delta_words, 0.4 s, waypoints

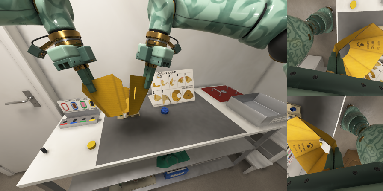R 9 151 300, -22 96 -16, 64 2 -76, 1. L -164 149 271, 26 96 -13, 6 12 99, 1. Base. Camera 550, 0 55 84, 100 0 0

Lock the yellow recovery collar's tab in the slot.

R left 4 away 9 tipnear 3 close 1 L right 3 up 2 near 8 tipaway 3 tipleft 1 close 1
